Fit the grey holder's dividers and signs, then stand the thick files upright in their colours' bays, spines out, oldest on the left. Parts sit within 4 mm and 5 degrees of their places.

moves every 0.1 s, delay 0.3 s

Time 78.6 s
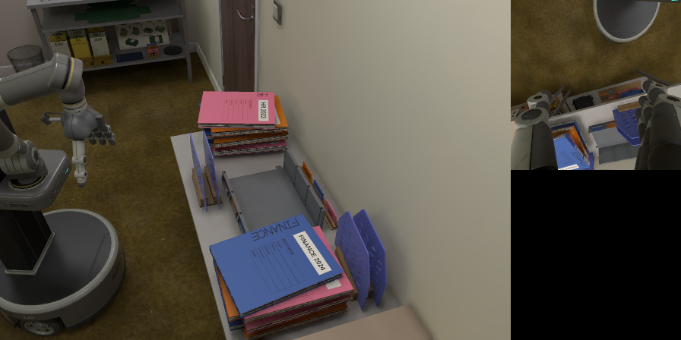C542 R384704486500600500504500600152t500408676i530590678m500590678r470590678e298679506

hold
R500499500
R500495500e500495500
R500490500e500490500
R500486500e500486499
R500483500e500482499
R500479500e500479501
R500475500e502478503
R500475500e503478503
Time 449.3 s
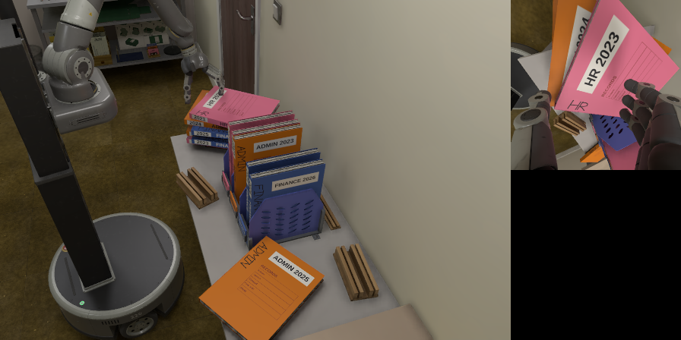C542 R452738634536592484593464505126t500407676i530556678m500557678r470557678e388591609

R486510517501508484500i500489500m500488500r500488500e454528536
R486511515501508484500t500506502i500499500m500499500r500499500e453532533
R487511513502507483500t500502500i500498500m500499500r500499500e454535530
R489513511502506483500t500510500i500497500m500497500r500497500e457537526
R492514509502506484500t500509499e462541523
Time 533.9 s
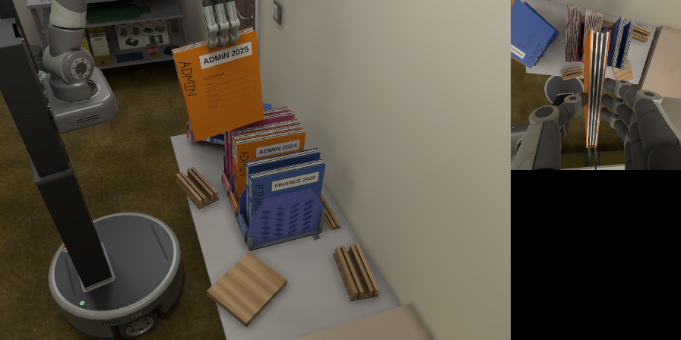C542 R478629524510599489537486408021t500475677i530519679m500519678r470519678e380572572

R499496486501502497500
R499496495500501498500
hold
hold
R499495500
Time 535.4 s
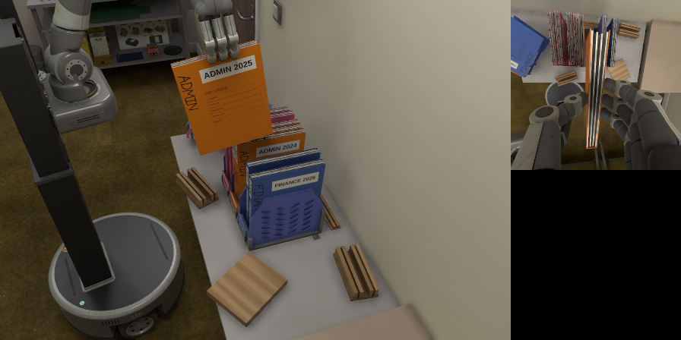C542 R479630510515599492528488405020t500475677i530519679m500519678r470519678e386573569

Rt500522490i500489495m500491496r500490496
R499497500t500523490m500490496
Ri500488495r500489496
hold
R498496501
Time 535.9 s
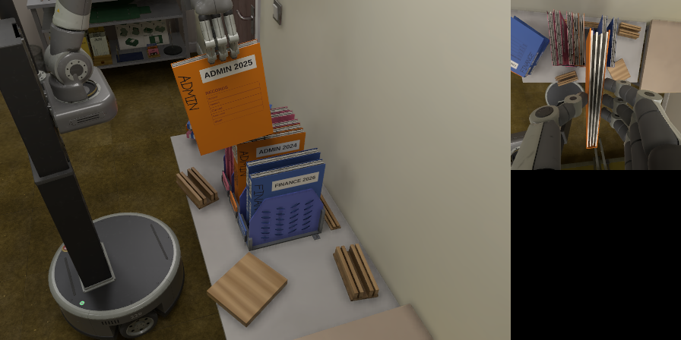C542 R479630510515599492528488405020t500476677i530519678m500519677r470518678e386573569

hold
hold
hold
hold
hold
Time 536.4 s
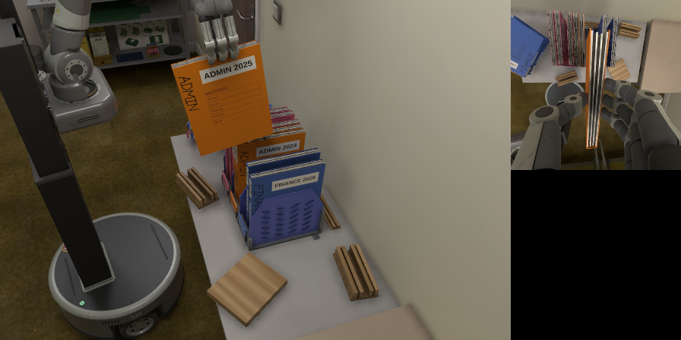C542 R479630510515599492528488405020t500476677i530519678m500519677r470518678e386573569

R499495500
hold
hold
R506506502500499500500
R514518505499499501500
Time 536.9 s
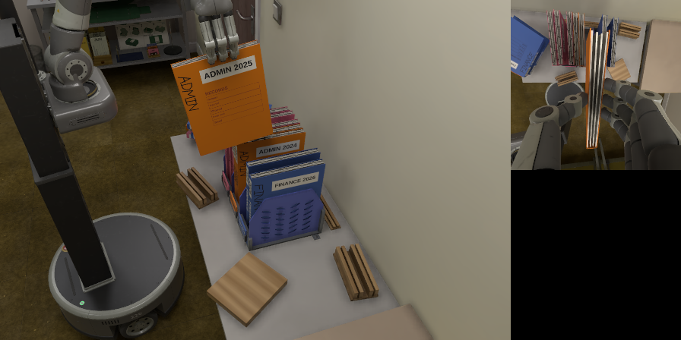C542 R479630510515599492528488405020t500476677i530519678m500519677r470518678e386573569

R520528507499499501500e524512512
R521534508e523513512
R520539507e522513510
R520541508e522513509
R522543509e523515508
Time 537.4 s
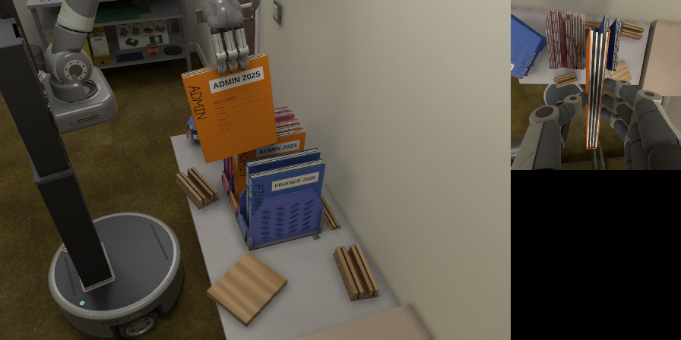C542 R486641512512599491530488405020t500476677i530519678m500519677r470518678e394577572

R523544509e524517508
R523543509e525518507
R522542509e524519506
R521542509e524521505
R520539508e522521504
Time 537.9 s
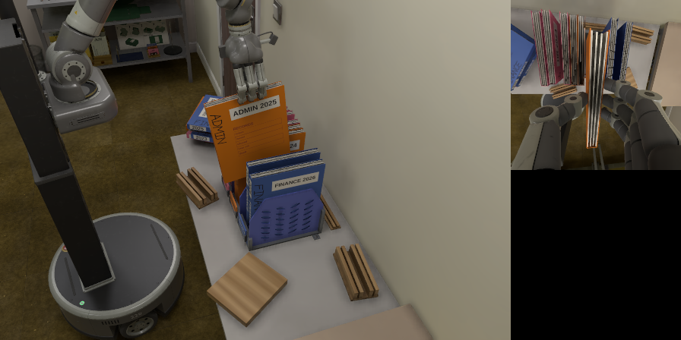C542 R499668516512599492530488405020t500476677i530519678m500519677r470518678e408586578

R515532506e517516503
R510524504e512511501
R506518502
R504516501
R499517501501500498500
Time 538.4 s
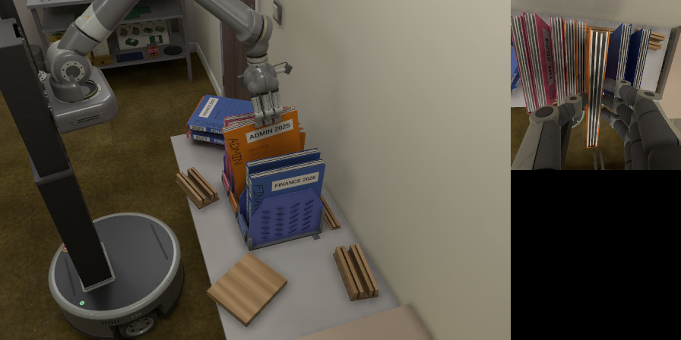C542 R510692521512599492530488405020t500476677i530519678m500519677r470518678e422598581

R494519499501500497500
R492517498501500497500
R494514499501500497500
R497507499
R497500500
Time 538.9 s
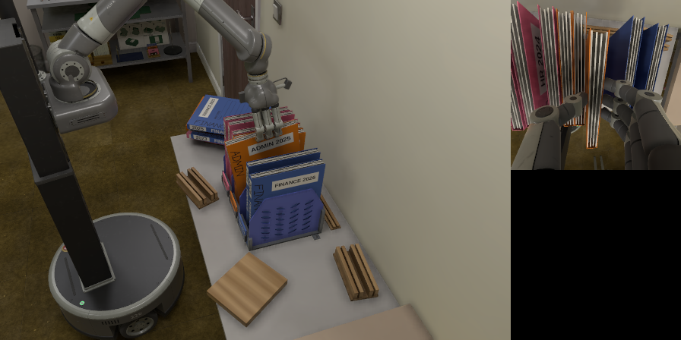C542 R511705521515599492529488405020t500476677i530519678m500519677r470518678e425602581

hold
hold
hold
hold
R498495500
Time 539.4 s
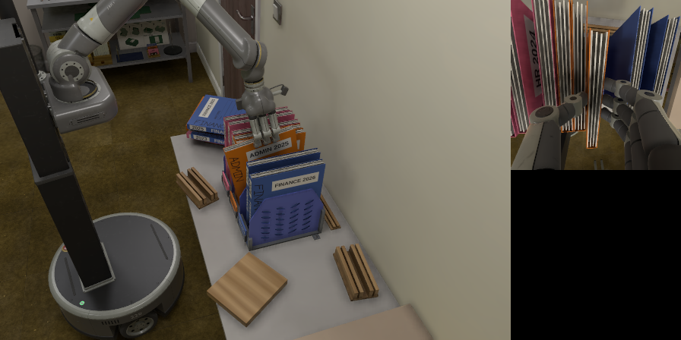C542 R509709521516598493529488405020t500476677i530519678m500519677r470518678e426603581

R498496500
R498497500
hold
R499500498500500501500t500518493i500491497m500492498r500492498
Rt500506498i500497499m500497499r500497499
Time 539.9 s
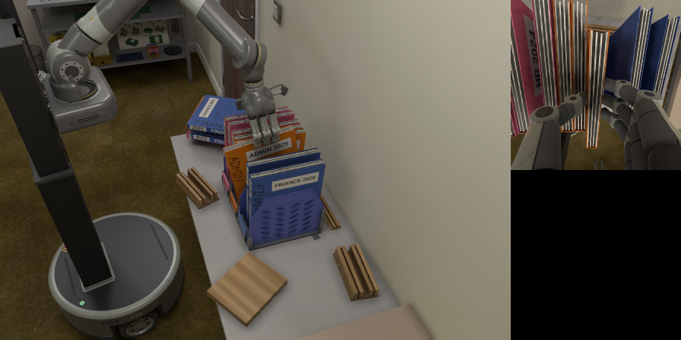C542 R509709520516598493529488405020t500476677i530519678m500519677r470518678e426603581

R499500499t500499500i500501500m500501500r500501500
R498500500500500499500t500498500i500502500m500502500r500502500
Rt500497500i500503500m500503500r500503500
Rt500496500i500504500m500504500r500504500
Ri500505500m500504500r500505500
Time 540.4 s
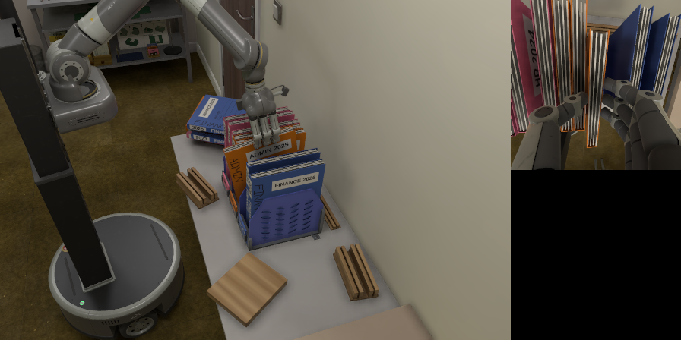C542 R510709520515599493529489405023t500474677i530520678m500520678r470520678e426603580

Rm500503500
Rt500497499m500502500
hold
hold
R500498501t500499500
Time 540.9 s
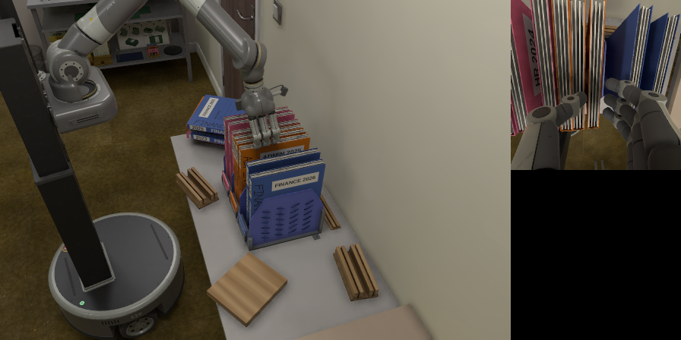C542 R509709520516599493529489405030t500471676i530526678m500525678r470525678e426603580

R500496501
Rt500502500
hold
hold
hold
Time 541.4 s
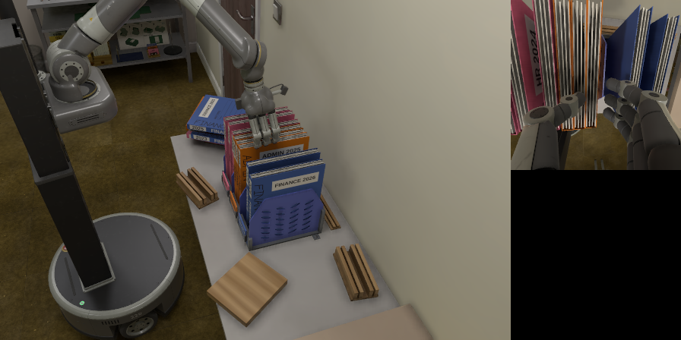C542 R509708520516599493529489405033t500470675i530526678m500526678r470526678e426603580

hold
hold
R501500500
hold
hold
hold
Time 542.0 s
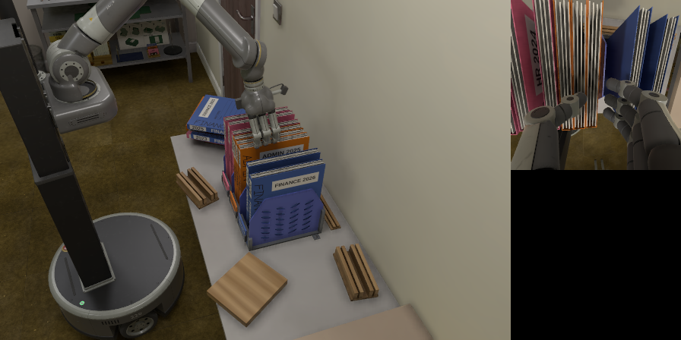C542 R509708520516599493529489405031t500471675i530526678m500526678r470526678e426602580

R499491508500497501500t500491501i500509500m500509500r500509500
R499482518500493502500t500496501i500505500m500505500r500505500
R500483534500490503500t500489500i500511500m500512500r500511500
R500491547501489505500t500497500i500503500m500503500r500503500
R500496552501489505500t500490500i500509500m500510500r500510500
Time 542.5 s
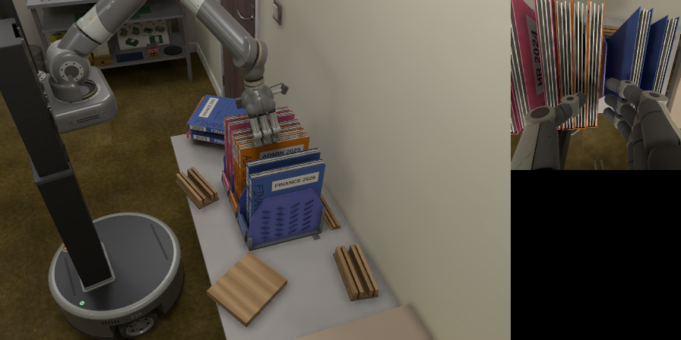C542 R509707522515599493531489406034t500470676i530528679m500527678r470528678e425602581

R499498552500489504500t500496500i500503500m500503500r500503500
R498499552500489504500t500489500i500510500m500510500r500510500
R498500552500489504500t500496500i500503500m500503500r500503500e493503519
R499502552500489504500t500490500i500510500m500510500r500510500e494505519
R499504552501489503500t500497500i500503500m500503500r500503500e495505516
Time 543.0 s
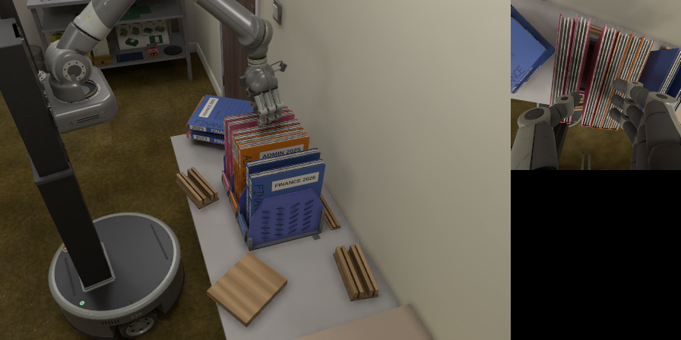C542 R509702546509599496550492414056t500460676i530539679m500539678r470539678e418599588

R499506551501489503500t500490500i500510500m500510500r500510500
R499509550501489503500t500496500i500503500m500503500r500503500
R500514551501489503500t500490500i500509500m500509500r500509500
R499519549501489503500t500496500i500503500m500503500r500503500
R499523546501489503500t500489500i500511500m500510500r500511500
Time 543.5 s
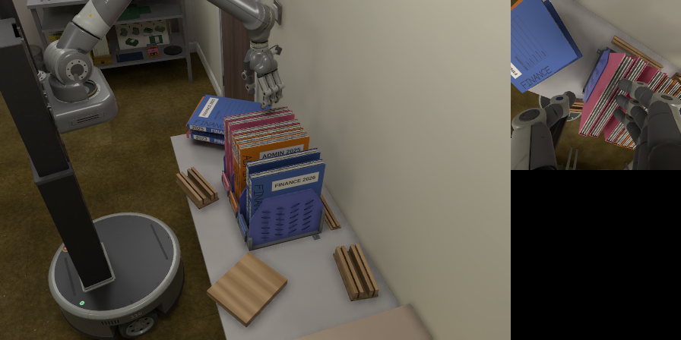C542 R507703575503600498568496427074t500451676i530548679m500548678r470548678e415601598

R499526544501489503500t500496500i500504500m500504500r500504500
R499530542501490503500t500490499i500510499m500510499r500510499
R499532541502490503500
R500534539503490502500t500494500m500505500
R500535537503491502500i500502500m500502500r500502500
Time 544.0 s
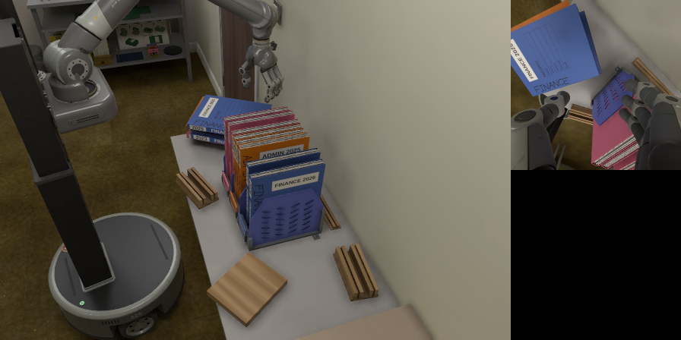C542 R507715602497600499582501443095t500440676i530559679m500558678r470559679e417609606

R500537536502491502500e510531512
R500538536502490502500e510533511
R499539535503490502500e510533508
R499538530503491502500
R500532520502493501500
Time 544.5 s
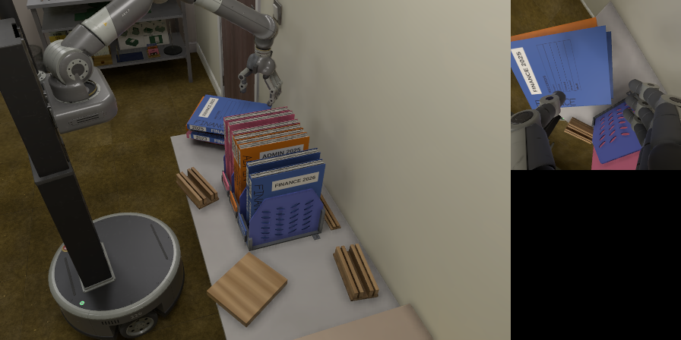C542 R506734624492600501591508460109t500433676i530565678m500565678r470565678e423624612

R501524510502495500500
R500513503
R500505501
hold
hold
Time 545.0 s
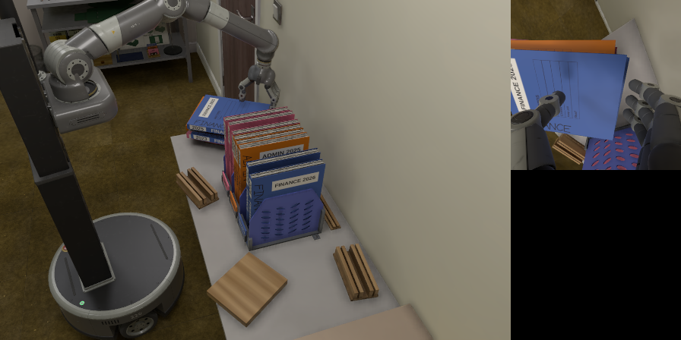C542 R506753638488599502596513475109t500433676i530565678m500565678r470565678e428641615

hold
R500507499
R500515499
R500517500
R499514499
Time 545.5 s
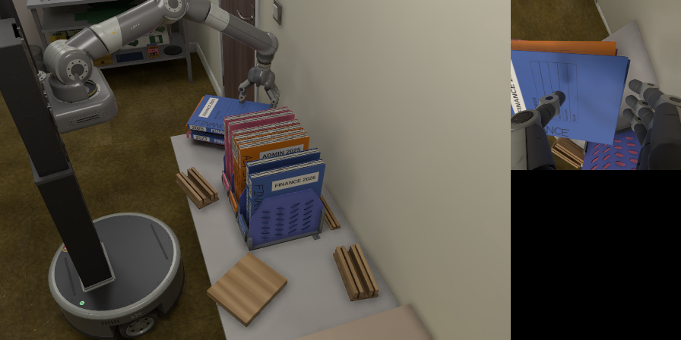C542 R506754638488599503596512475109t500433676i530565678m500565678r470565678e428642615

R492508498
R484503498
R476500499
R470500498i500496500
R471500498i500493501m500493502r500494501
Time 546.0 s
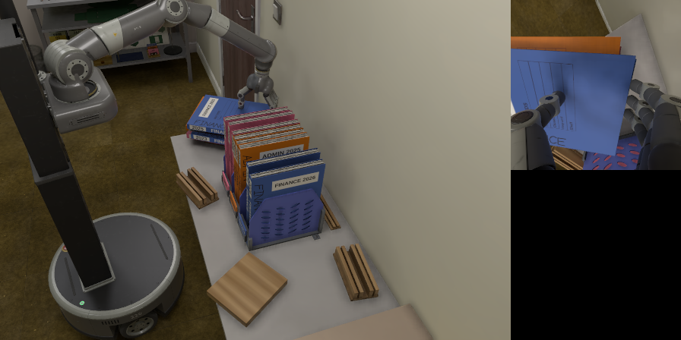C542 R504762638488599503596512475111t500433676i530567678m500567678r470567678e429645615

R478500499i500491501m500492502r500492501
R494499498i500491501m500492501
R505497497t500501500i500497501m500497501r500497501
R507487498t500502500i500501500m500501500r500501500
R502476500499500499500t500506500m500503500r500503500
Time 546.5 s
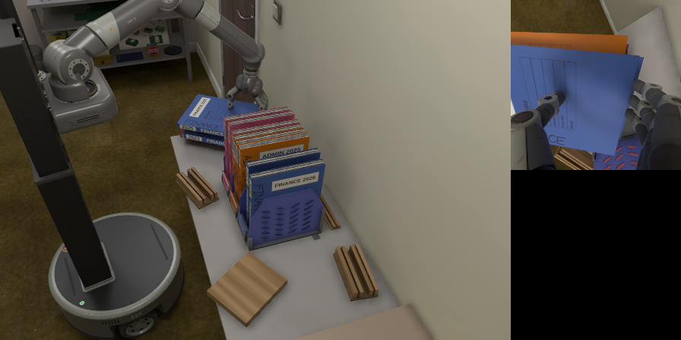C542 R493761636489599503596512475112t500433676i530569678m500568678r470567678e422635619

R486475506495501493500t500499500i500499500m500500499r500499500
R469479512491502488500t500504500i500495500m500495500r500495500
R457485515490501486500t500504500i500493500m500493500r500493500e442468529
R452492515490501486500t500509500i500488500m500488500r500489500e444471522
R451496514491501486500t500508500i500488500m500488500r500488500e445476518
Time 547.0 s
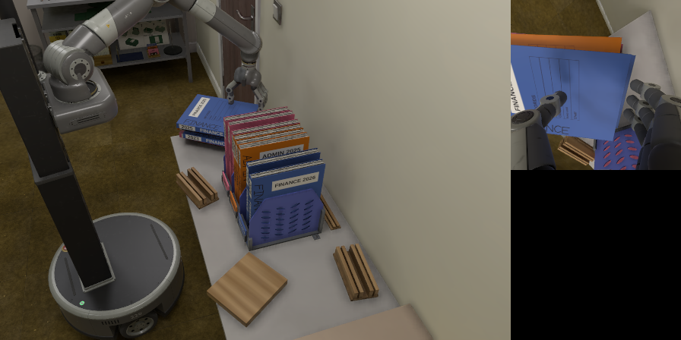C542 R491753637495600499596504473108t500435676i530567678m500566678r470566678e418629620

R450497515492501486500t500506500i500488500m500488500r500488500e444482517
R448498515492500485500t500505500i500488500m500488500r500488500e441488516
R448500514492499485500t500505500i500488500m500488500r500488500e438496517
R449502511494499485500t500507500i500495500m500495500r500495500e435503516
R451503508495499484500t500511500i500495500m500495500r500495500e432509514
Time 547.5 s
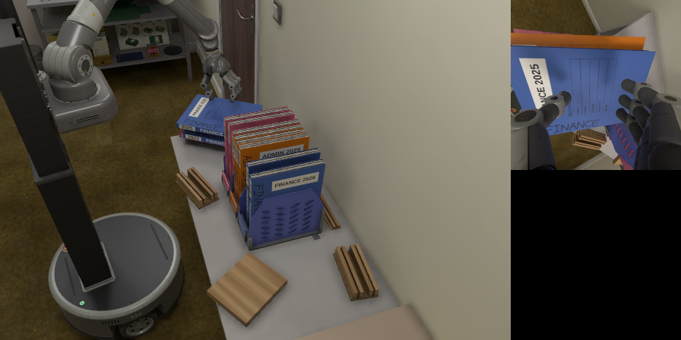C542 R465748645522596483593474473083t500444676i530551678m500550678r470550678e387613632

R451506504496499484500t500511500i500495500m500495500r500495500e429516512
R453509502497498483500t500512500i500495500m500495500r500495500e426524509
R458515500497497483500t500505500i500495500m500495500r500496500e426535507
R462519498498497483500t500505500e427544503
R470522496499497483500t500505499i500497499m500497499r500496499e432552499
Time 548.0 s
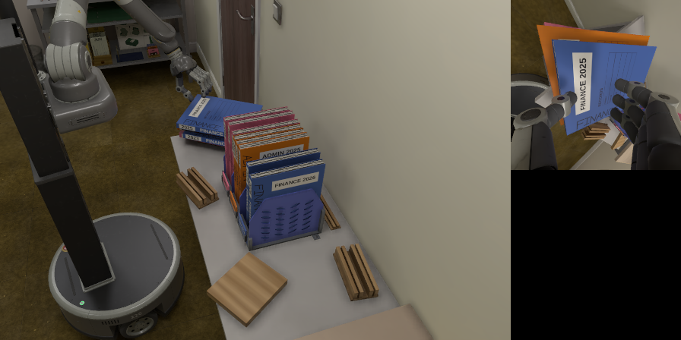C542 R438750649550583476581445478061t500455676i530540678m500539678r470539678e350615639

R478525494499496483500t500503500i500499500m500499500r500499500e437560494
R490521495500497487500t500501500e455553493
R500514496501498492500
R504508497
R502504498500499499500
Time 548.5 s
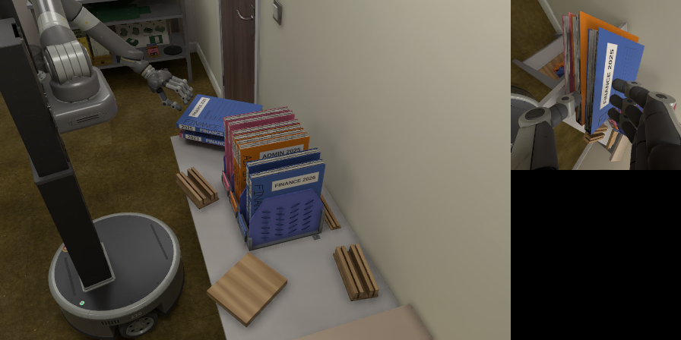C542 R422761647575562478561422485050t500462676i530536678m500535678r470535678e312640639

hold
hold
hold
R502491500500501505500t500497500i500503500m500503500r500503500
R505481501501502510500t500496500m500504500r500504500
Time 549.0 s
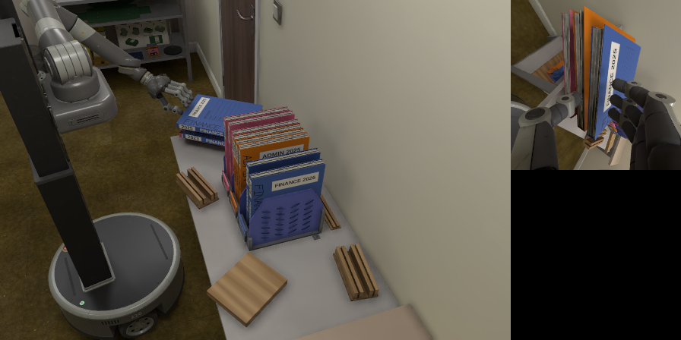C542 R423764646579558480556419485050t500462676i530536678m500536678r470536678e305651638

R511474500501503514500t500491500i500509500m500509500r500509500e544440505
R516472498501503517500t500496500i500503500m500503500r500503500e555434500
R524475495502503518500t500490500i500510500m500509500r500509500e567438496
R531480491503502517500t500497500i500503500m500503500r500503500e574447492
R536487489503502516500t500490500i500510500m500510500r500510500e573460490
